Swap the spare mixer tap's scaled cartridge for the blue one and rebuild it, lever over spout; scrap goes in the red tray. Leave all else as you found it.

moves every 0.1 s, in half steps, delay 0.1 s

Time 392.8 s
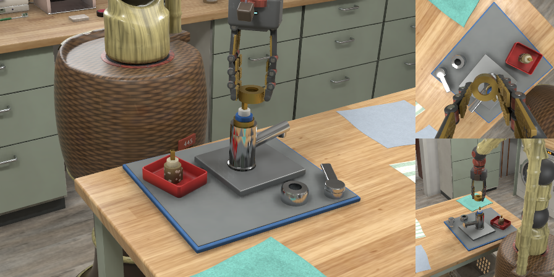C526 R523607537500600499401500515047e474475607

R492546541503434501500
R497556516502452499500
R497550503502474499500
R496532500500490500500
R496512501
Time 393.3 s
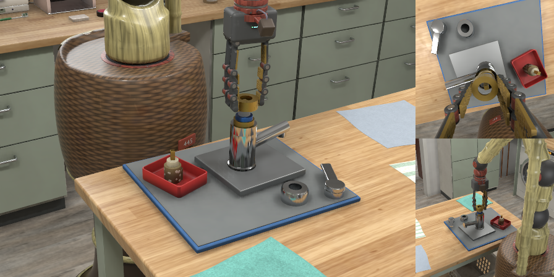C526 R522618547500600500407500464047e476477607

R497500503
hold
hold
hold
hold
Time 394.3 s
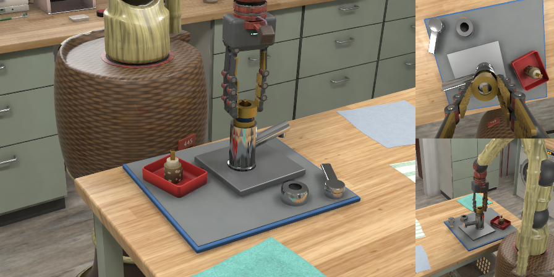C526 R522620546500600500407500463047e476477606

R497506499499502498500
R496510500499510498500
R496510501500522500500
R499508503500552500500
R500506500500580500500
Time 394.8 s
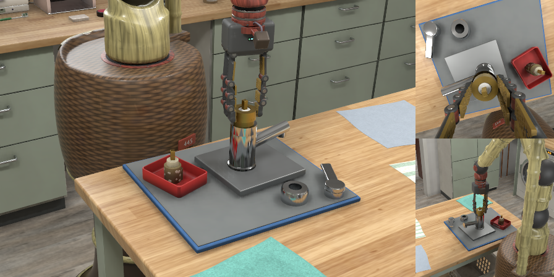C526 R521623546500600500403500475047e477478605

R498502501499598498500
R498500501499606498500
R498498501499610498500
R498498501499612498500
R498498501499612498500
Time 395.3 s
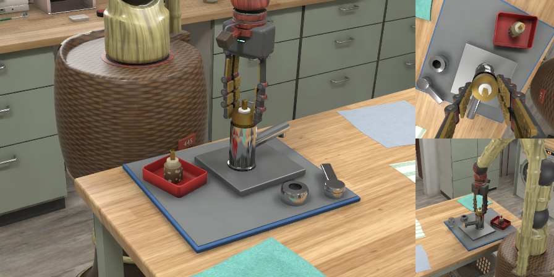C526 R521624546499600500422500563047e478479604

R498498501499610498500
R498498501499610496500
R499498503499612496500
R499498503499612498500
R499498503499612498500
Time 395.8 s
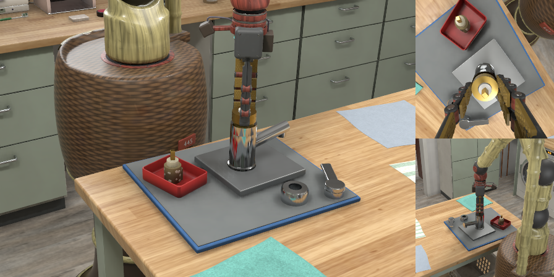C526 R521624546500600500513500599047e478479604

R499498503499610498500
R499498503499610498500
R499498503499612498500
R499498503499612498500
R499498503499612498500
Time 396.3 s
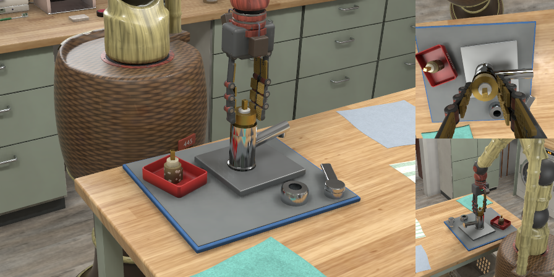C526 R521624546500600500592500540047e478479604

R499498503499612498500
R499498503499612498500
R499498503499610498500
R499498503499610498500
R501498502499612498500
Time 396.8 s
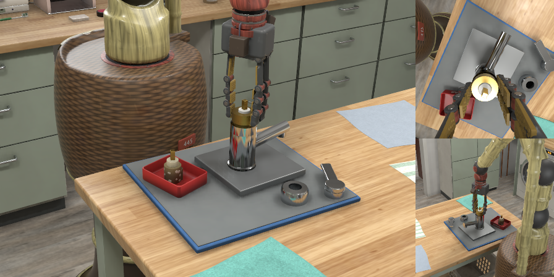C526 R521624546500600501582501443047e478479604

R501498502497612499500
R501498502497610499500
R501498502499610498500
R501498502499612498500
R501498502497612499500
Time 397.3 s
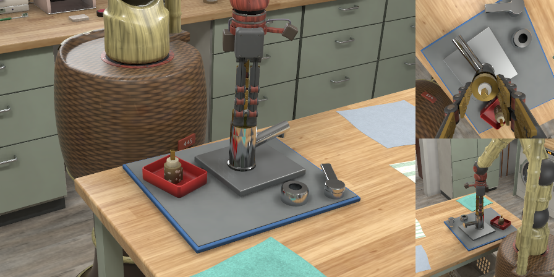C526 R521624546500600501494501400047e478479603

R501498502497604499500
R501498502497566499500
R500498500497524499500
R500498500497504499500
hold
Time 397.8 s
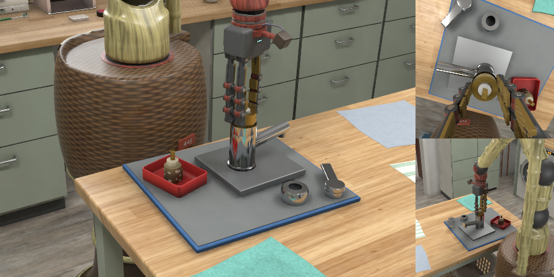C526 R521624546500600501438500421047e478479604

R500498500497500499510
R501496502
R501494502
Re506496493
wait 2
R499496503500492500500
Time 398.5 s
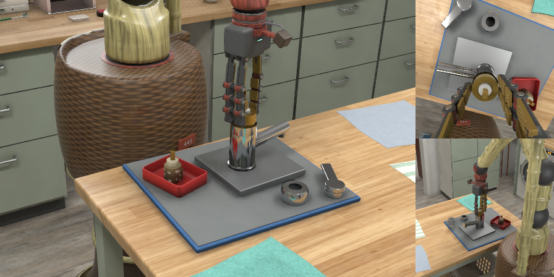C526 R522624546500600500438500421055e478478604

R496496501500450500500
R498498501500406500500
R498498501500384500500
R498498501500380500500
R498496501498380501500
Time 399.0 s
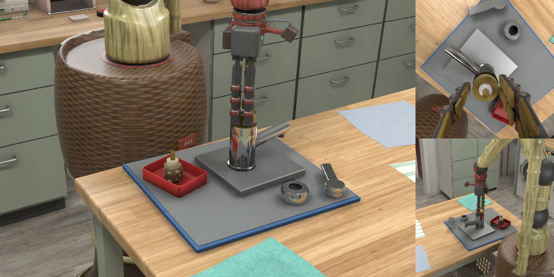C526 R522624546500600500490500400057e478478604

R498496501498380501500
R498496501499380503500
R498498501501380502500
R498498501500380500500
R496498501500380500500
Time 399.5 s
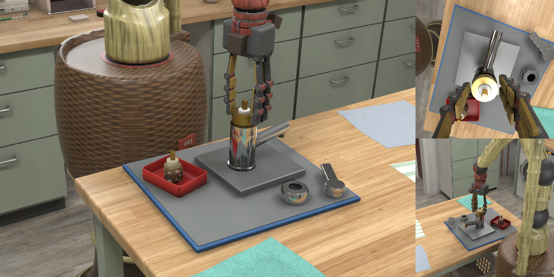C526 R522624546500600500585500447057e478478604

R496496501500380500500
R498496501499380503500
R498498501498380501500
R498498501500380500500
R498498501500380500500
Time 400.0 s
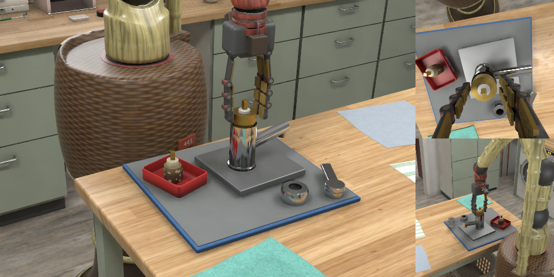C526 R522624546500600500586500552057e478478604

R498496501499380503500
R498498501499380503500
R498498501500380500500
R498498501500380500500
R498496501500380500460
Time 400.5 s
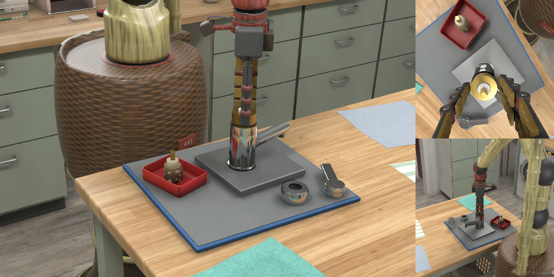C526 R522624546500600500492500600057e478478604

R498496501498380501460
R498498501498388501460
R498498501500428500500
hold
R498496501500496500460
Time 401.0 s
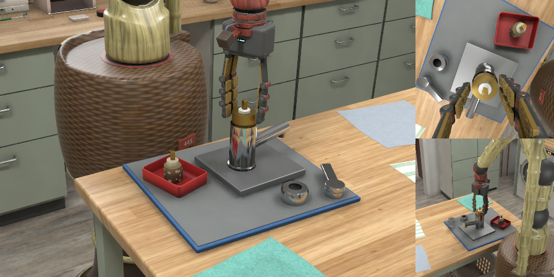C526 R522624546500600500414500550055e478478604

R498496501500508500460
R498496501500550500490
R498496501500594500490
R498496501499616498490
R498496501499620498500
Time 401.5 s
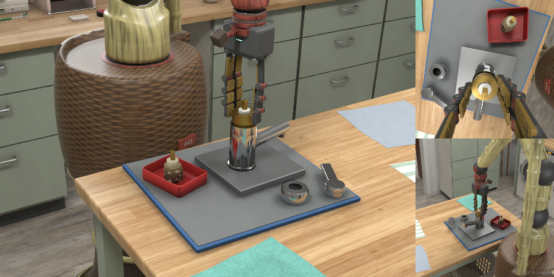C526 R522624546500600500434500575047e478478604

R499496503499620498500
R497496503499620498500
R497496503499622498500
R497496503499622498500
R497496503499620498500
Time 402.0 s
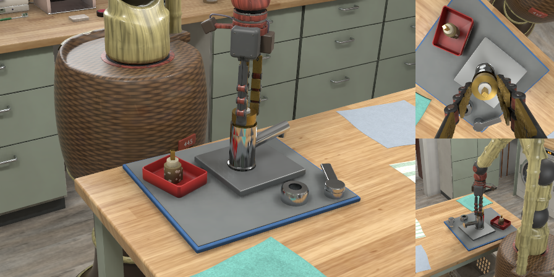C526 R522624546499600500538500592047e478478604

R498496505499620498500
R498496505499620498500
R500496504499620498500
R500496504501620497500
R500496504501620497500
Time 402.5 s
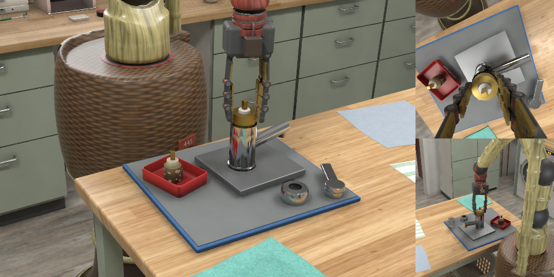C526 R521624546499600499600501507047e478478604

R500496506501620497500
R500496506500620496500
R502496506499620496500
R501496504499622496500
R501496504499622496500
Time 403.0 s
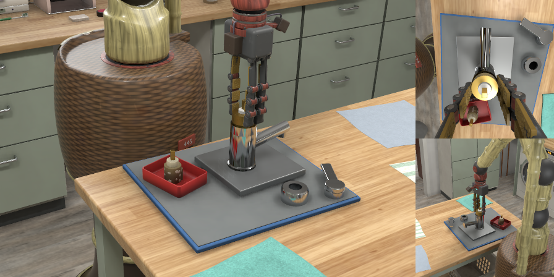C526 R521624546499600500552501414047e478479604

R501496504499620496500
R501496504499616496500
R501496504497606497510
R503496503497570499500
R503496501497532499500
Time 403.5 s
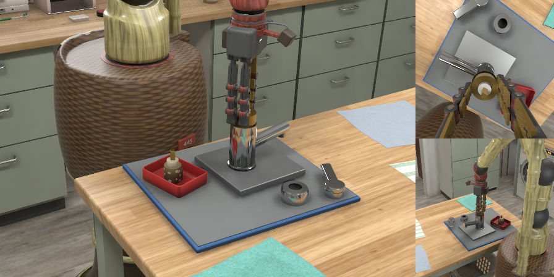C526 R521624546500600501450500413047e478479604

R501496502
hold
hold
hold
R498498501
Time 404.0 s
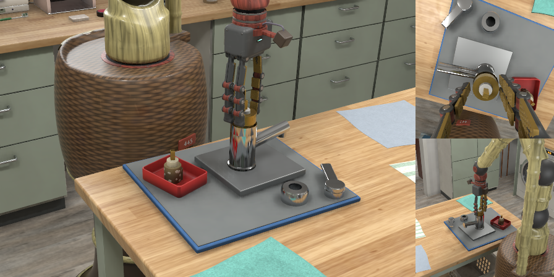C526 R522624546500600500438500421057e478478604

hold
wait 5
R496496501500452500500
R496496501500402500500
R498498501500380500500
R499498503501380502500
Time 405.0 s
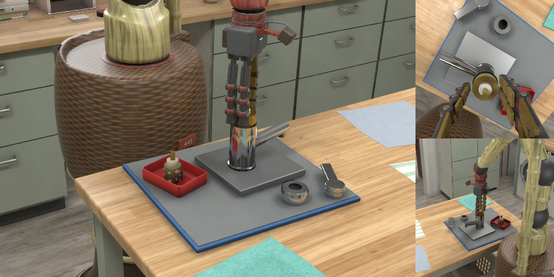C526 R521624546500600500469500405057e477478604

R499498503501380502500
R498496501500380500500
R498496501500380500500
R498496501498380501500
R498498501498380501500
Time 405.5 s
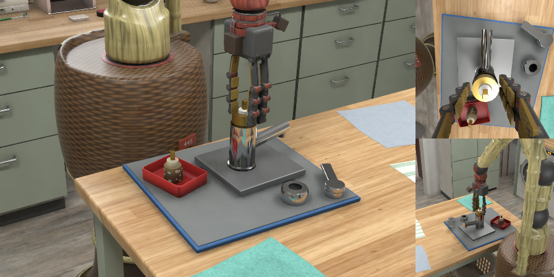C526 R521624547500600500571500429057e478478604

R496498501500380500500
R498498501501380502500
R498498501501380502500
R498498501500380500500
R498496501500380500500
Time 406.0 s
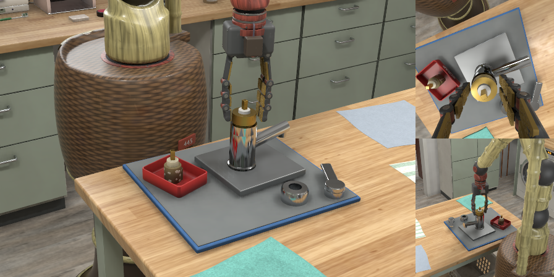C526 R521624547500600500595500532057e478479604

R498496501498380501500
R498496501498380501500
R498498501500380500500
R498498501500380500500
R498498501498380501500
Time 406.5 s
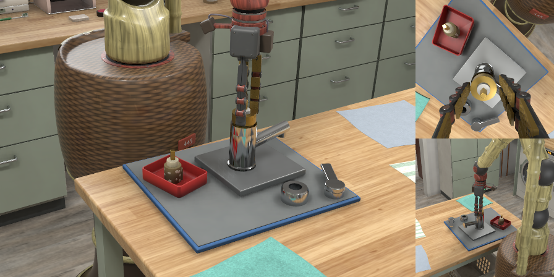C526 R521624547500600500514500599057e478479604

R498496501498380501460
R498496501500380500460
R498496501501388502460
R498498501498428501500
R498498501500474500460
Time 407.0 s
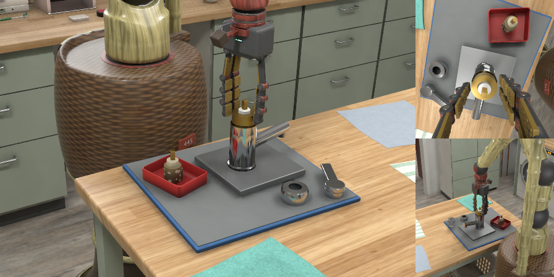C526 R521624547500600500419500559056e478479604

R496498501500496500460
R496498501500508500490
R496498501500550500490
R496498501500594500490
R496498501499616498500
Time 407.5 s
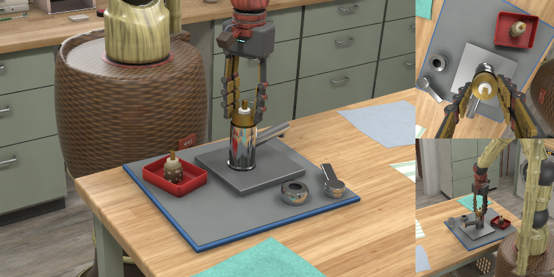C526 R522624546500600500420500560047e478479604

R496498501499622498500
R497498503499622498500
R495498504499622498500
R495498504499622498500
R496498506499622498500
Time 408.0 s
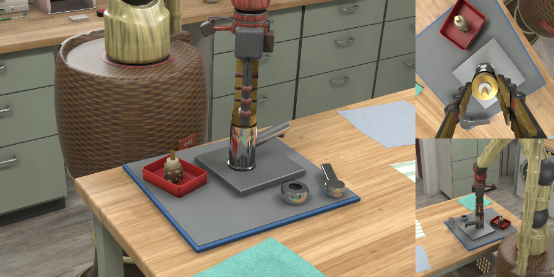C526 R522624546500600500516500599047e478479604

R496498506499622498500
R496498506502622499500
R498498507502622499500
R498498507502622499500
R498498507501622497500
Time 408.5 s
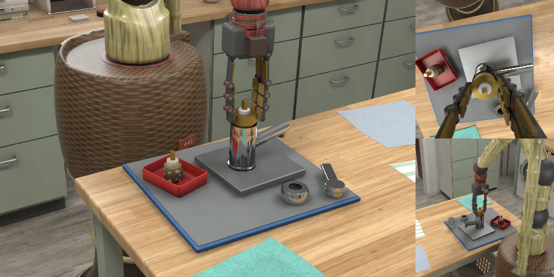C526 R521624546500600499595501530047e478479604

R498498507501622497500
R500498506501622497500
R500498506500622496500
R500498506500622496500
R502498506499622496500
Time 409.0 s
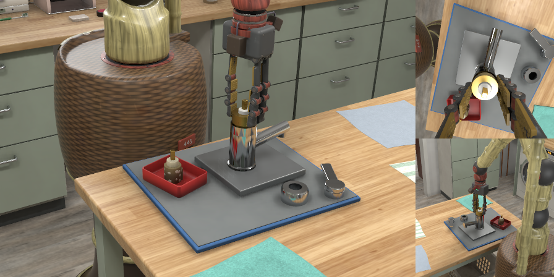C526 R521624546499600500569501428047e478479604

R502498506499622496500
R502498506499622496500
R501498504499618498500
R501498504497608499510
R501498504497572499500
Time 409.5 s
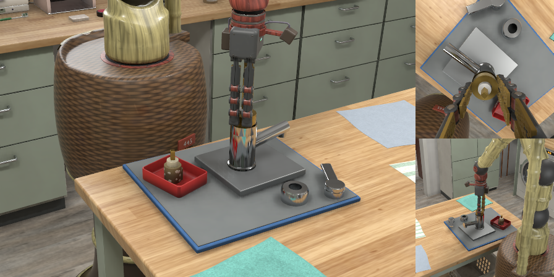C526 R521624546500600501467501405047e478479604

R501496502499532498500
R501496502500510500500
hold
hold
hold
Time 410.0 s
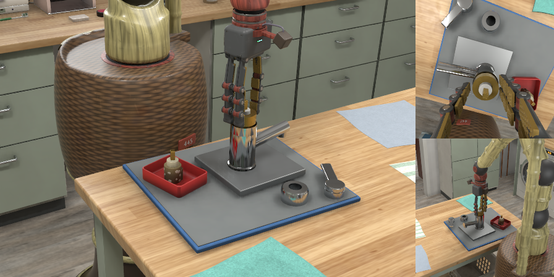C526 R521624547500600500438500421057e478479604

hold
hold
R498498501500450500500
R498498501498402501500
R498498501498382501500
R499496503500380500500
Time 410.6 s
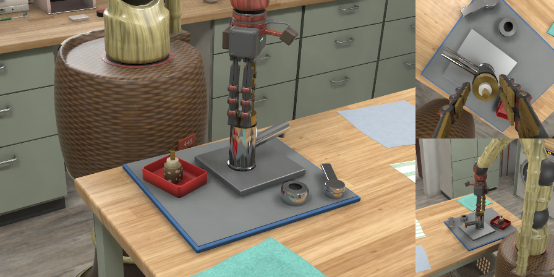C526 R521624546500600500479499402057e478479604

R498496501500380500500
R498498501500380500500
R498498501500380500500
R498498501501380502500
R498496501499380503500
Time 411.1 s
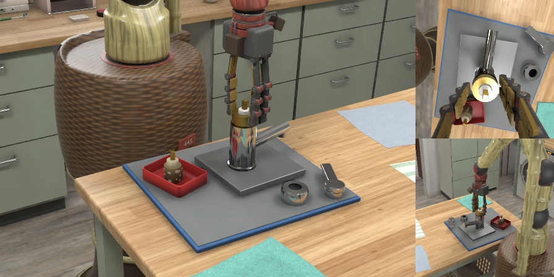C526 R521624547500600500578500437057e478479604

R498498501500380500500
R498496501500380500500
R496498501500380500500
R498496501498380501500
R498498501498380501500
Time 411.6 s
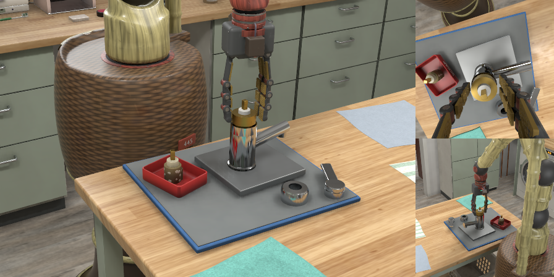C526 R521624547500600500591500542057e478479604

R498496501501380502500
R498498501501380502500
R498498501500380500500
R498498501500380500500
R498496501498380501500
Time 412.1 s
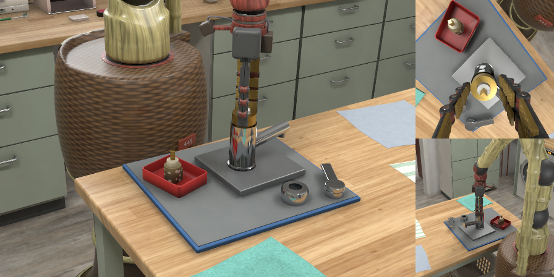C526 R521624547500600500503500600057e478479604

R498496501498380501460
R498498501500380500460
R498498501500388500460
R498498501500428500500
hold
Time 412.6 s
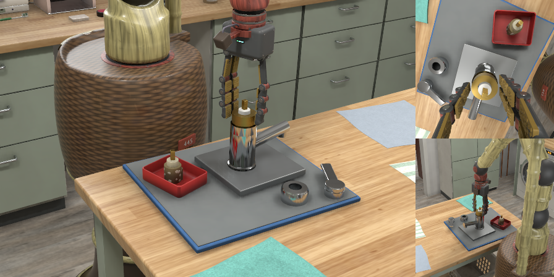C526 R521624546500600500415500553056e478479604

R498496501500496500460
R496496501500508500460
R496496501500548500490
R496496501500592500490
R496496501500614500490
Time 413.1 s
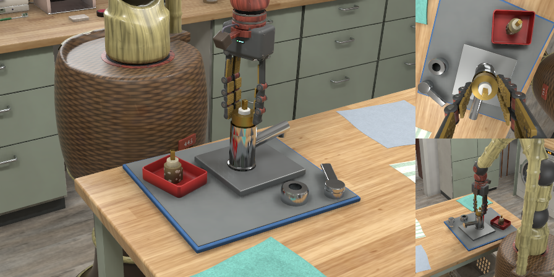C526 R522624546500600500426500567047e478479604

R497496503499620498500
R497496503499620498500
R495496504499620498500
R495496504499618498500
R496496506499618498500
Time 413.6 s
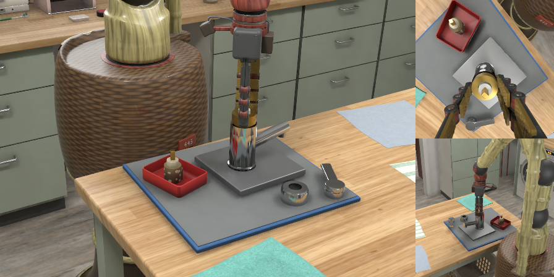C526 R522624546500600500525500597047e478479604

R496496506500620500500
R496496506502620499500
R498496507502620499500
R498496507501620497500
R498496507501618497500
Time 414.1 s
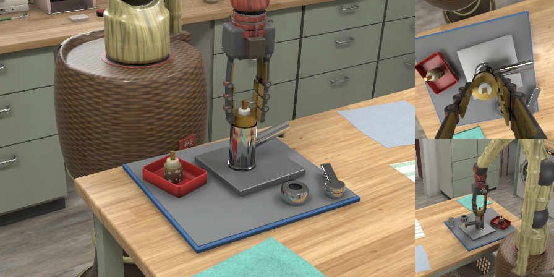C526 R521624546499600499597501523047e478479604

R498496507501618497500
R500496506501620497500
R500496506500618496500
R500496506500602496500
R500496506499586496500
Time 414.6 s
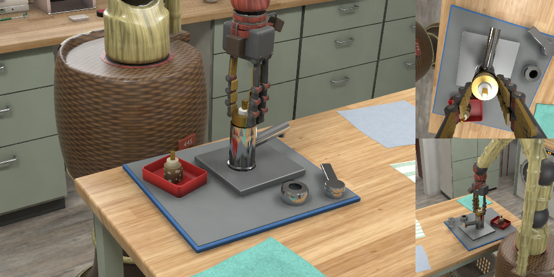C526 R521624546499600500567501426047e478479604

R502496506499578496500
R502496506499578496500
R502496506499578496500
R501496504497572497500
R501496504499548498500
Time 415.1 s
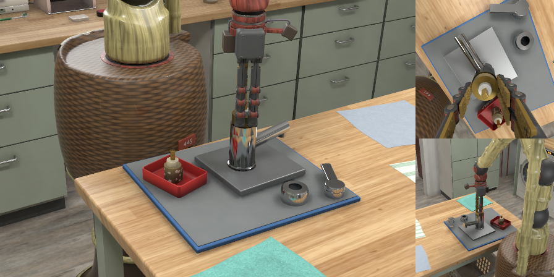C526 R521624546500600500505500400048e478479604

R499496503500522500500
hold
hold
R495496504500502500511
hold
R495496504500500500500
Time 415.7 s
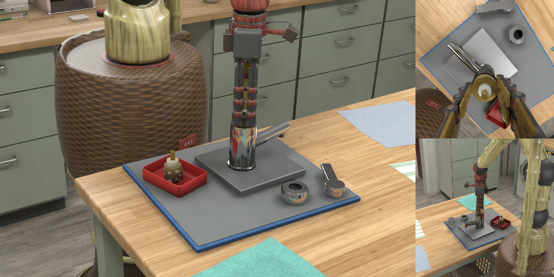C526 R522624546500600500491500400047e478479604

hold
hold
hold
hold
R500494500
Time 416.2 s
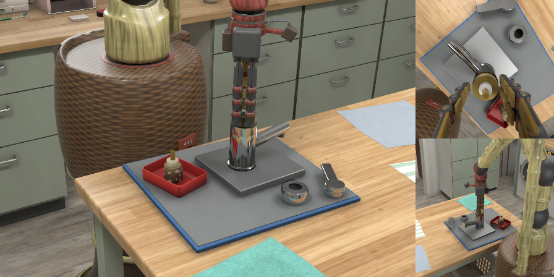C526 R521624546500600500491500400058e478479604

R499474503
R498450501500498500518
R499428498500488500500
R505418492500476500500
R526438471500468500500
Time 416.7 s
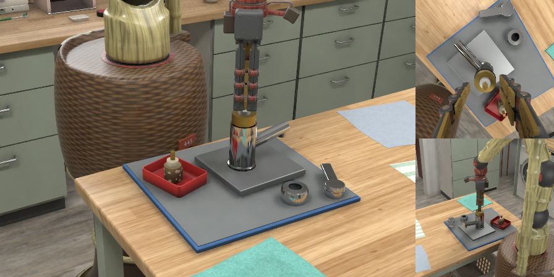C526 R522613546500600500497500400060e474476609

R547468448500464500500
R568500425501462502500
R579524415501460502500
R574552419500462500500
R561574430499466498500
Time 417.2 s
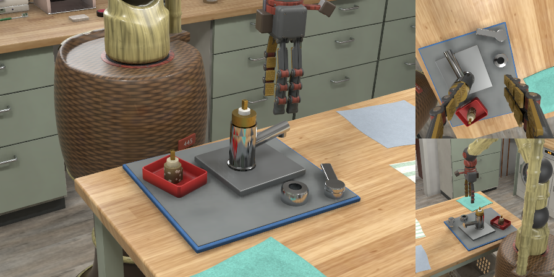C526 R538611529499600501531501405076e483479598

R542594452497476497500
R524602472497486497500
R508596488
R501580497
R499554503
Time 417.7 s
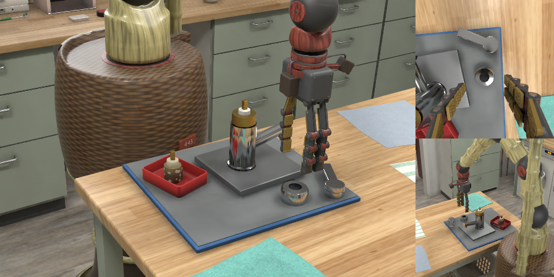C526 R546636520499600501546501411076e497494580

R497534503
R498514501
hold
hold
hold
R497512503
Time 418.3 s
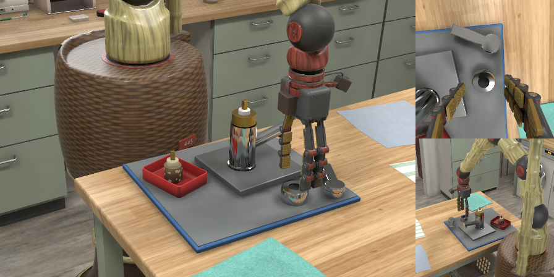C526 R546642520500600500545500411076e500498577

R495526504500500500491
R495538504
R497536503500500500468
R499528503
R499516503
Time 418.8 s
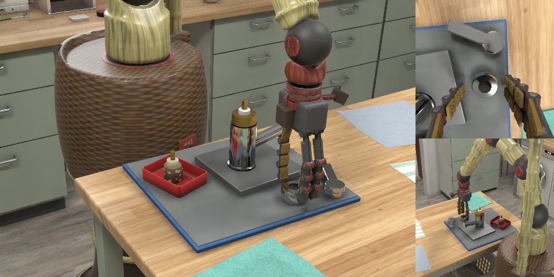C526 R546650520500600500545500411076e502502574

R498506501
hold
hold
R498496501500500500490
R499496503500500500490
